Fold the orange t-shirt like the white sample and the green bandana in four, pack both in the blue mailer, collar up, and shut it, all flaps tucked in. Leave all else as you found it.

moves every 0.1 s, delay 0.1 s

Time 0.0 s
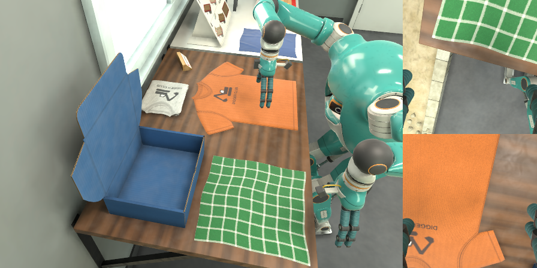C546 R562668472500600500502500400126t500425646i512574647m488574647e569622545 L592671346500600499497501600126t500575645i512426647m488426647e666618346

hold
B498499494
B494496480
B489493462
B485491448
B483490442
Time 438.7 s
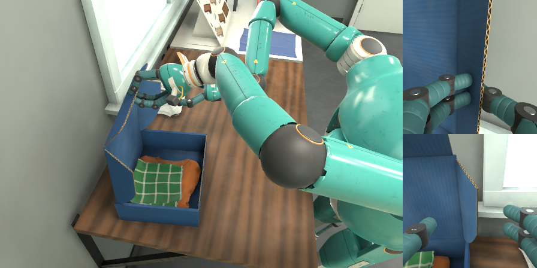C546 R486639434402517507507500600077t500452645i512547647m488547647e562595493 L464613394410542507458409503000t500510644i512495644m488495644e537581319

L500513500500499508500
L500513500500500508500
L501512500500500507500
L501511500500500505500e499503502
L500508500500500504500e499503502
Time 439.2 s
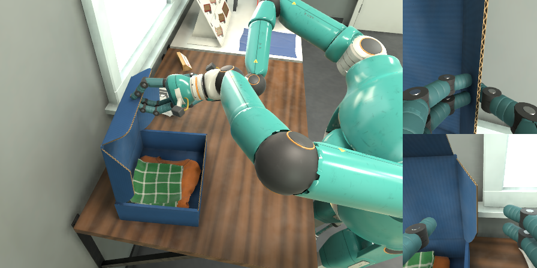C546 R486639433402517507507500600077t500452645i512547647m488547647e562595493 L465617394404528507472404502000t500510644i512495644m488495644e536584319

L500506500e499503500
Le499503500
hold
L498504500500500499500
hold
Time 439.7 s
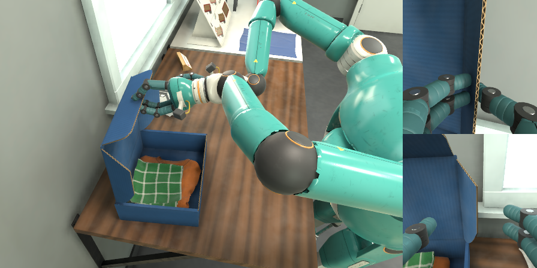C546 R486639434402517507507500600077t500452645i512547647m488547647e562595492 L465617394403525507475403502000t500509644i512494644m488494644e536584319

hold
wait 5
L499505500500500501500
L499507500500500503500i500510496m500511495
L499509500500500505500
L499511500500500507500
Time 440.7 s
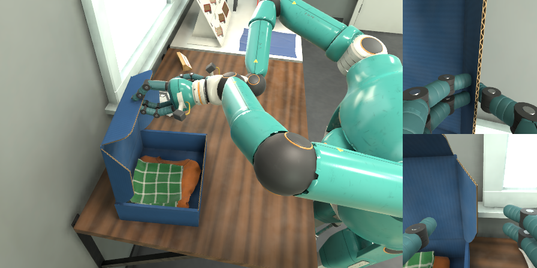C546 R486639433402517507507500600077t500452645i512547647m488547647e562595492 L465618394403523507477403501000t500509644i512494644m488494644e536585319

L499512500501500508500
L499512500501500509500
L499512500500500509500
L499511500500500509500
L498511500501500509500
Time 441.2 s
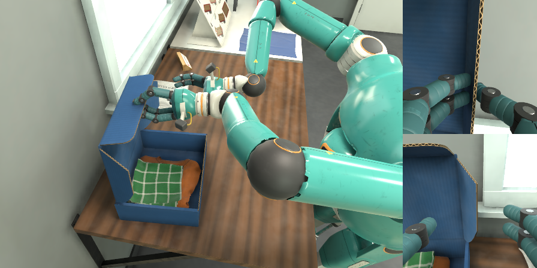C546 R486639434402517507507500600077t500452645i512547647m488547647e562595492 L465621394401507508493400500000t500509644i512494645m488494645e534591321

L498511501501500509500
L498511501501500509500
L497511501500500509500
L497511501500500509500
L497511501501500510500
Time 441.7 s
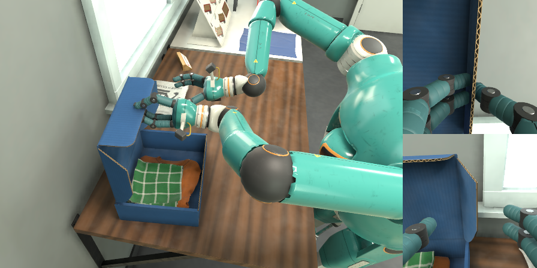C546 R486639433402517507507500600077t500452645i512547647m488547647e562595492 L464625394401490507510401499000t500509644i512494645m488494645e532597324

L497511501501501510500
L497511501500501509500
L497511501500500508500
L497510501501500508500
L497509501501500507500
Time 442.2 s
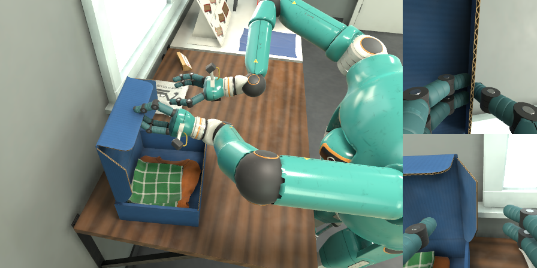C546 R486639433402517507507500600077t500452645i512547647m488547647e562595492 L463628394404473508527404498000t500508644i512494645m488494645e531605328

L498507501500500504500
hold
hold
L500502501500500498500
L501500500499500496500e500492499
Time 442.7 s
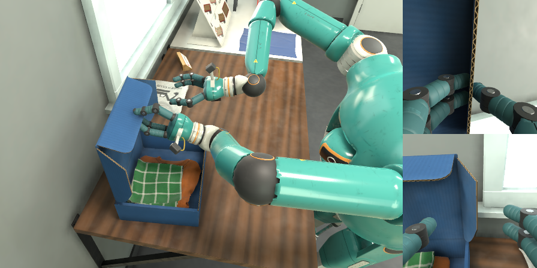C546 R486639433402517507507500600077t500452645i512547647m488547647e562595492 L463630394406466507534406497000t500508644i512494645m488494645e531609330

L502496500499500493500
L503494500499500491500
L503492500499500490500
L502492500499499489500
L501490500499499489500
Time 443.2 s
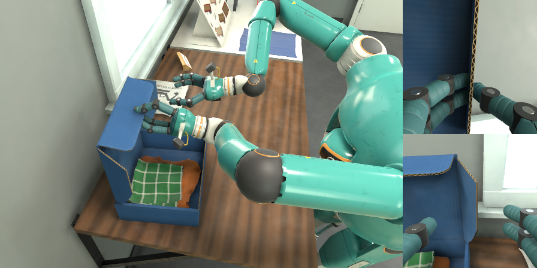C546 R486639433402517507507500600077t500452645i512547647m488547647e562595493 L464628394403478508522402498000t500508644i512493645m488493645e531602327

L501491500499500489500
L501490499499500490500
L500490500499500490500t500482490i500512494
L500490500499500489500
L500491500499500489500
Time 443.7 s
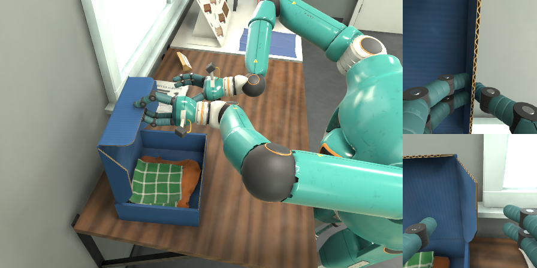C546 R486639434402517507507500600077t500452645i512547647m488547647e562595493 L464623394400498507502400500000t500508644i512493645m488493645e533594322

L499490499499500490500
L498490499499500490500
L497490500499500490500
L497490500500500491500e505486499
L498492500500500493500
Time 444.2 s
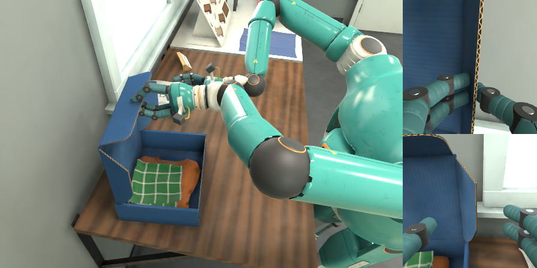C546 R486639434402517507507500600077t500452645i512547647m488547647e562595493 L464618393402518507482402501000t500508644i512493645m488493645e535587320

L499494500499500495500t500486493i500509496m500510496
Lt500495498i500503499m500503499
Lt500501500i500499500m500499500
Lt500502500i500498500m500498500
Lt500503499i500497500m500497500
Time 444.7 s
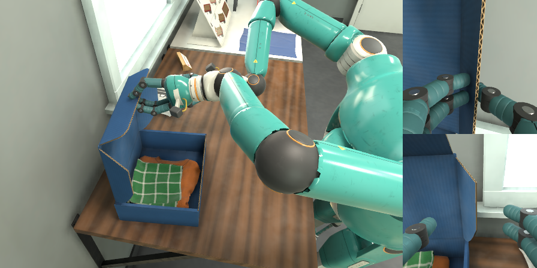C546 R486639434402517507507500600077t500452645i512547647m488547647e562595492 L463616393404526507474403502000t500510645i512492645m488492645e536584319

Lt500503499i500496500m500496500
Lt500509500i500491501m500490501
Lt500508501i500491501
Lm500493501
Lt500503501i500496501
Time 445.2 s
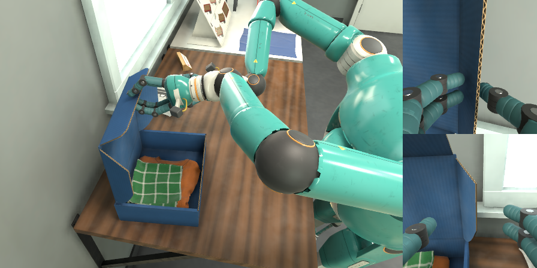C546 R486639434402517507507500600077t500452645i512547647m488547647e562595492 L463616393404526507474403502017t500518644i512484646m488484646e536584319

Lm500498500
R500500501499500500500 L501500500
R499500502498499500500 L502499500t500502500i500498500m500498500
R499499503496498500500 L504498500
R498499505495497500500t500502500 L507498500t500503500i500497500m500497500
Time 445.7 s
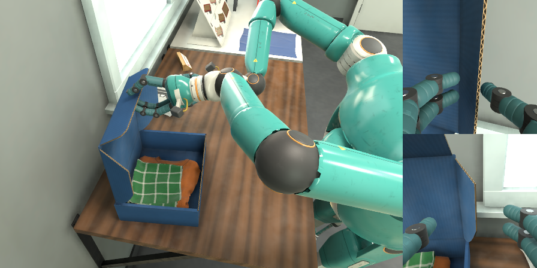C546 R486639434402517506507502600077t500452645i512547647m488547647e562595493 L464616393404526507474403502025t500522645i512480647m488480646e536584319

R498499506494497500500t500501500i500499500m500499500 L509497500t500502500
R497499508492496501500t500501500i500500499m500499500 L510497499t500503500i500497500m500497500
R497498509491495501500t500505500i500497500m500497500 L511497499
R496498510490494501500t500501500i500499500m500498500 L512497499t500504500i500496500m500496500
R496498510489493501500t500506500i500495500m500495500 L513496499
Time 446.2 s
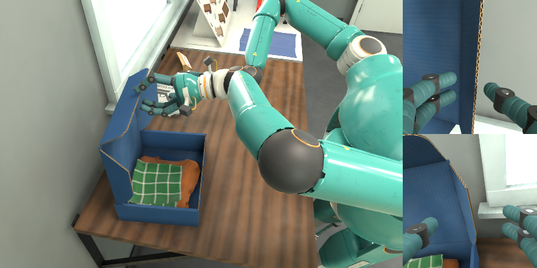C546 R484638438401516495498518598072t500455645i512545647m488545647e571596501 L470614393404526507474403502033t500526645i512476647m488476647e537581318

R496498509488493501500t500501500i500499500m500499500 L511497499t500504500i500496500m500496500
R496497508488494501500t500499500 L508498499t500502500
R496498507489494500500t500498500 L507499499t500502500i500498500m500498500
R497498507489493498500 L505500498500501500500
R497497506489493497500i500499500m500499500 L504500498t500501500i500498500m500498500
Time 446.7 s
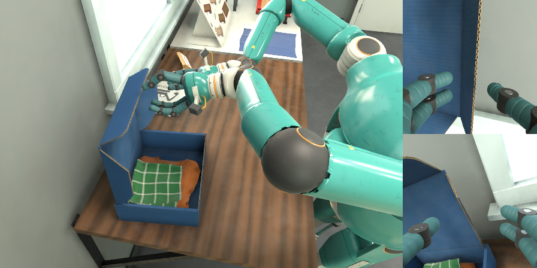C546 R482637442403513482487536592071t500456645i512543647m488543647e578598507 L474613393404526507474403502040t500529645i512472647m488472647e538580317

R497497506489494497500 L504500498500502501500t500501500m500499500
R497498506489494497500t500501500 L503500497501502501500t500501500m500498500
R497497506489493497500 L502501496501502501500t500501500m500499500
R497497505489493497500 L502500496500502501500t500502500i500499500m500499500
R497497505489493497500t500504500i500497500m500497500 L502500496500502500500m500499500
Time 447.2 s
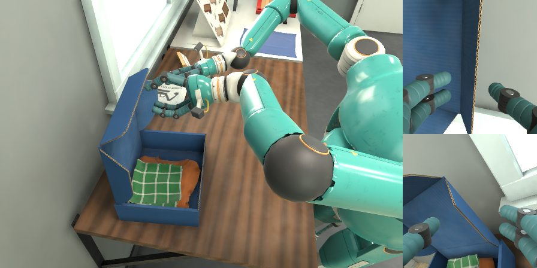C546 R481635445407513467479555581069t500456645i512543647m488543647e585600512 L476613391404524511476403502043t500531645i512470647m488470647e538580314

R498497505489493497500t500501500i500499500m500499500 L502500496500502500500i500498500
R498498505489494497500t500505500i500497500m500497500 L502500495500502501500m500499500
R497498504489494497500t500501500i500499500m500499500 L501501494500502501500t500501500m500498500
R497497503489493497500t500499500 L501501494500502501500
R497498503490493497500t500499500e504520504 L501500494500502501500t500502500i500499500
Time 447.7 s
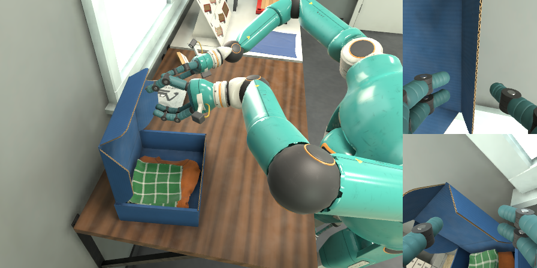C546 R479634447412510453474572565064t500460645i512540647m488540647e589605515 L477613389404523515477403503047t500532645i512469647m488469647e539580309

R498499503491495497500 L501500495
R498499501493495497500 L500500495500501500500t500501500
R498498500494495498500 L500499496500501500500
R497499501493497498500i500499500m500499500 L500501496500501500500t500501500i500499500m500499500
R497498504492497498500 L501501496500502501500
